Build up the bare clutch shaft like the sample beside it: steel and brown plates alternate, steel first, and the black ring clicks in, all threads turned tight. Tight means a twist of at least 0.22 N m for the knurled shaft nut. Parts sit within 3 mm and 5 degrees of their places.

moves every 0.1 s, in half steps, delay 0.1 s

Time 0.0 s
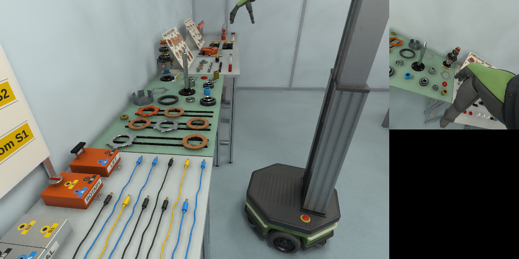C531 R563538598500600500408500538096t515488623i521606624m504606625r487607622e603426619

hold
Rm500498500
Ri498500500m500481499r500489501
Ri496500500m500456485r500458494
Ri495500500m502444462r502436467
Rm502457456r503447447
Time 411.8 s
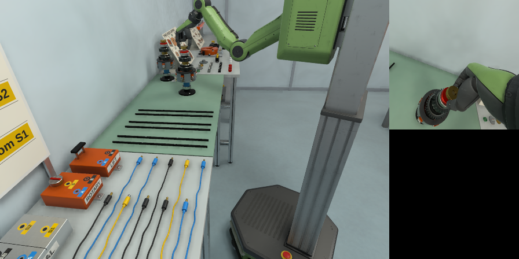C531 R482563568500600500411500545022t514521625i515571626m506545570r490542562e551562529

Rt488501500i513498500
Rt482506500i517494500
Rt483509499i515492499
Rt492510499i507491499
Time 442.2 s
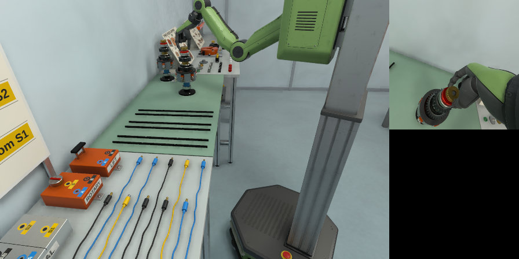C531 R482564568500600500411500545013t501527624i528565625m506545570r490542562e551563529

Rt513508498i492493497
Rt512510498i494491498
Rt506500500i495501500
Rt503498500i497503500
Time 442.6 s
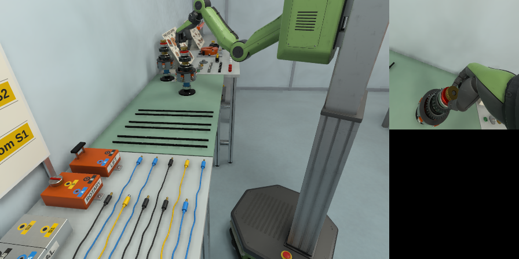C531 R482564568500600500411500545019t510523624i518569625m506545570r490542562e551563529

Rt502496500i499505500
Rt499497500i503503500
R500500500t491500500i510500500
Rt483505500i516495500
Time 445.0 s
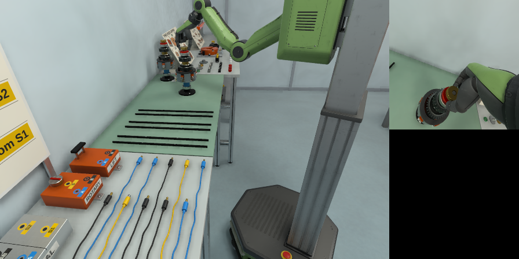C531 R482564568500600500411500545025t515519624i515573625m506545570r490542562e551563529

Rt486510500i514491500
Rt494510500i505491500
Rt503511500i497490499
Rt508511500i493489498
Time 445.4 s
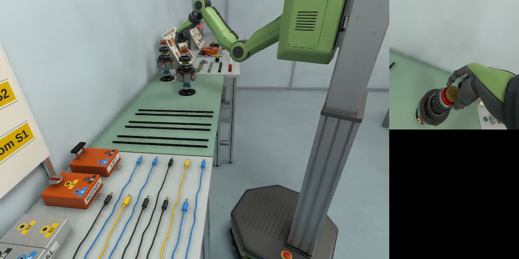C531 R482564568500600500411500545013t495527625i534565625m506545570r490542562e551563529

Rt509507500
Rt509506500i494493498
Rt510505500i494493498
Rt511505499i493494497
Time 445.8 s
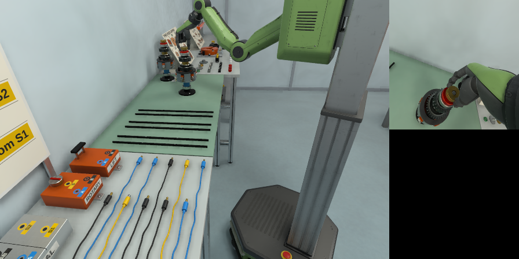C531 R482564568500600500411500545009t498530625i531563626m506545570r490542562e551563529

Rt512505499i492494497
Rt513506498i491494497
Rt514507498i491493497
Rt513509498i492492498
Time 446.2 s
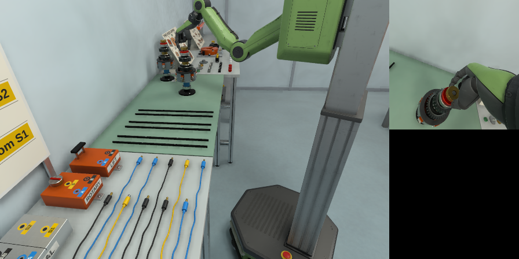C531 R482564568500600500411500545016t504525624i524567626m506545570r490542562e551563529

Rt511510498
Rt506500500i496501500
Rt503497500i498503500
Rt502496500i499504500
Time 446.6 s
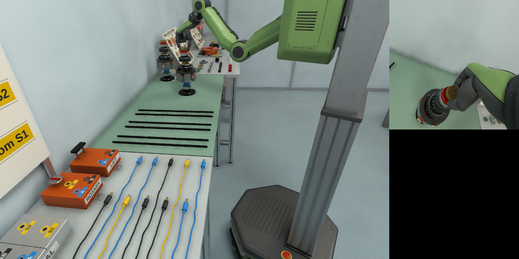C531 R482564568500600500411500545020t513523625i516569626m506545570r490542562e551563529

Rt497497500i504503500
Rt489500500i511500500
Rt482505500i517495500
Rt482509499i516491499
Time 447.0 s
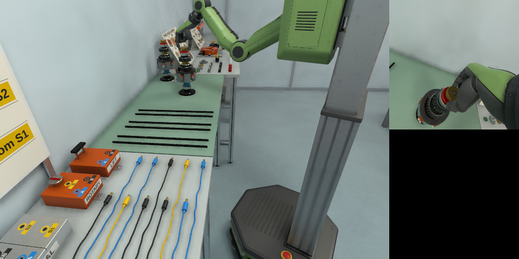C531 R482564568500600500411500545025t513519625i517573626m506545570r490542562e551563529

Rt490510499i509491499
Rt500511500i500490499
Rt507511500i494489498
Rt509510500i494490498
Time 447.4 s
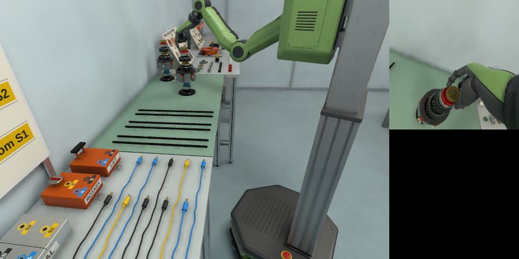C531 R482564568500600500411500545010t495529624i534563625m506545570r490542562e551563529

Rt509506500i494493498
Rt509505500
Rt510504500i493494498
Rt511505499i492494498
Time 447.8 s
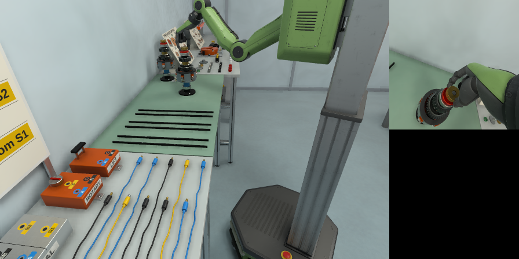C531 R482564568500600500411500545008t498530625i531563625m506545570r490542562e551563529

Rt513505498i491494497
Rt514507498i491494497
Rt513508498i492492497
Rt512510498i494491498
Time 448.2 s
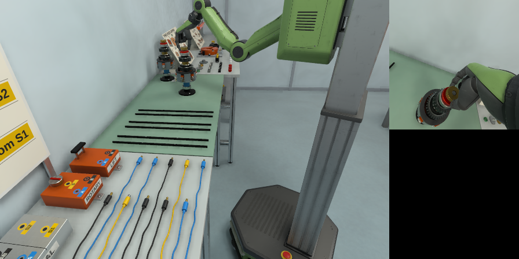C531 R482564568500600500411500545016t504525625i524567626m506545570r490542562e551563529

Ri496491498
Rt504498500i497502500
Rt502496500i499505500
R500500500t499496500i502504500
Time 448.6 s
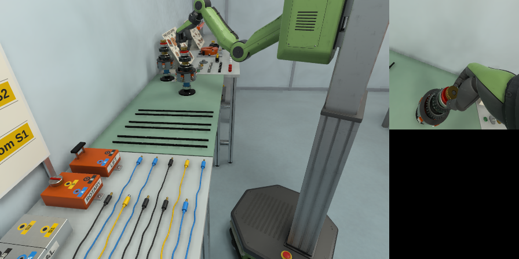C531 R482564568500600500411500545020t514523625i515569626m506545570r490542562e551563529

Rt491499500i508501500
Rt484503500i515496500
Rt481508500i517492500
Rt487510499i512491499
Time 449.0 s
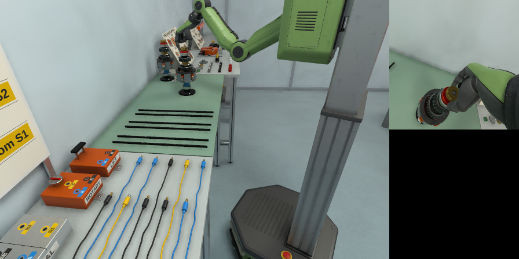C531 R482564568500600500411500545024t507519625i523572626m506545570r490542562e551563529

Rt497510500i504491499
Rt505511500i496490499
Rt508511500i493489498
Rt509507500i494492498
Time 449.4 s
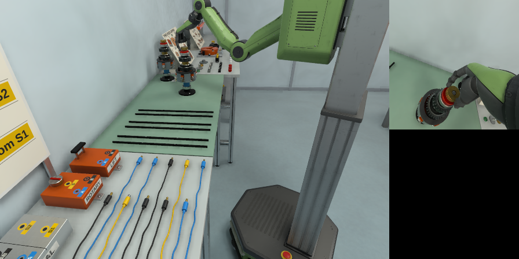C531 R482564568500600500411500545009t496530625i533562625m506545570r490542562e551563529

Rt509505500i494493498
Rt510505500i493494498
Rt511505499i492494497
Rt513505499i492494497
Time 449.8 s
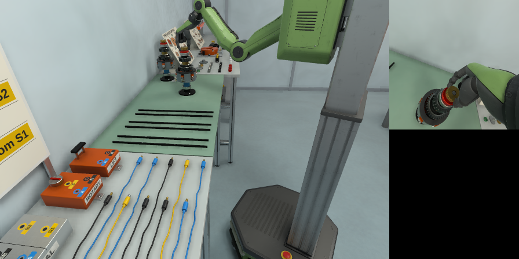C531 R482564568499600500411499545011t498529625i530563626m506545570r490542562e551563529

Rt514506498i492494497
Rt514507498i492493497
Rt513509498i493492498
Ri494491498
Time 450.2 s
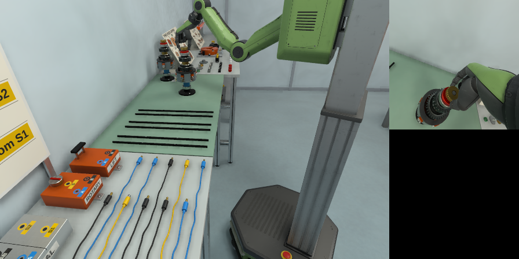C531 R482564568500600500411500545018t507524624i521568625m506545570r490542562e551563529

Rt505499500i496501500
Rt503496500i498504500
Rt501496500i500504500
Rt495498500i505503500
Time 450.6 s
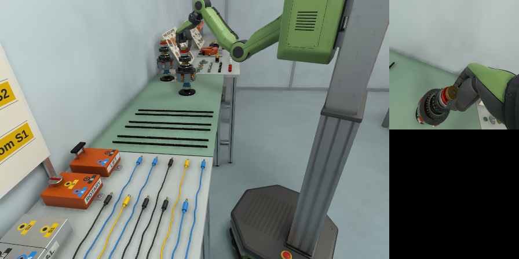C531 R482564568500600500411500545021t514522625i515570626m506545570r490542562e551563529

R500500500t487501500i512499500
Rt482506500i518494500
Rt484509499i516491500
Rt493510499i508490499
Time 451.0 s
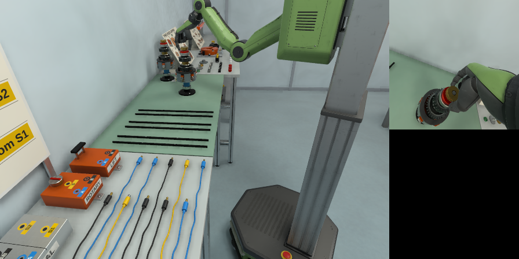C531 R482564568500600500411500545023t503520625i526572626m506545570r490542562e551563529

Rt502511500i499490499
Rt507511500i493489498
Rt509507500
Rt508505500i494493498
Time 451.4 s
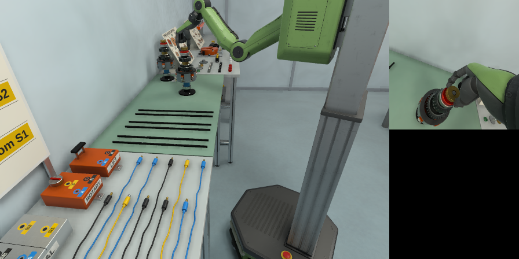C531 R482564568500600500411500545008t497531624i534562625m506545570r490542562e551563529

Rt509504500i494494498
Rt510504500i493495498
Rt511505499i492495497
Rt512505498i491494497
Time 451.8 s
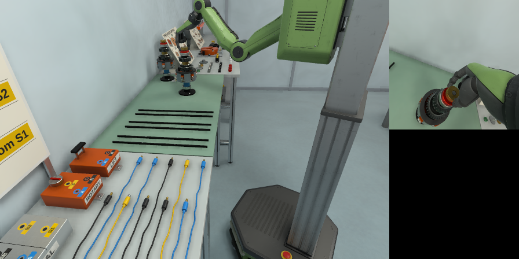C531 R482564568500600500411500545010t500529625i530563626m506545570r490542562e551563529

Rt513507498i491493497
Rt513508498i492492498
Rt511510498i494491498
Rt505500500i495501500
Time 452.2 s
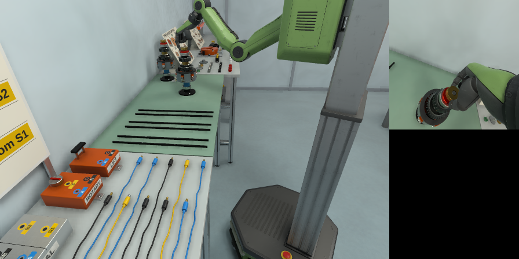C531 R482564568500600500411500545019t510523625i519569625m506545570r490542562e551563529

Rt503498500i498503500
Rt501496500i499504500
Rt498497500i503503500
R500500500t490499500i509500500
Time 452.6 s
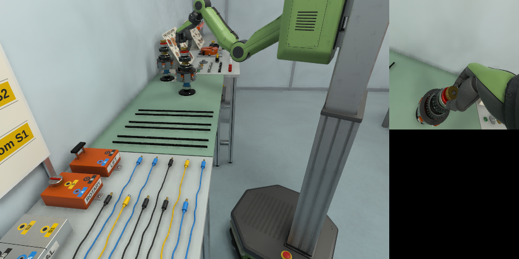C531 R482564568500600500411500545023t515520625i515572626m506545570r490542562e551563529

Rt483504500i516496500
Rt482509499i517492499
Rt489510499i511491499
Rt498511500i502490499
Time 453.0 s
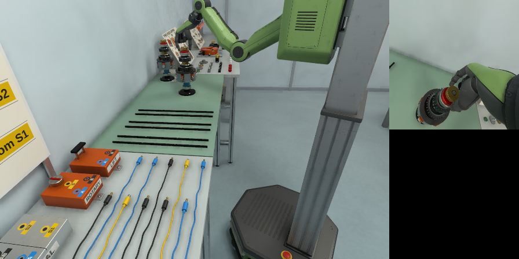C531 R482564568500600500411500545020t499522625i530570626m506545570r490542562e551563529

Rt506511500i495489499
Rt508511500i493490498
Rt509507500i494492498
Rt509505500i494493498
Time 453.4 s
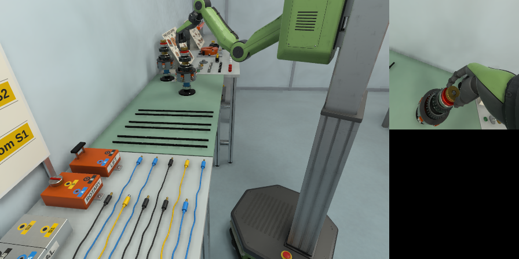C531 R482564568500600500411500545008t497531625i532562626m506545570r490542562e551563529

Rt511505500i494494498
Rt512504499i493494497
Rt513504498i492495497
Rt514505498i491494497
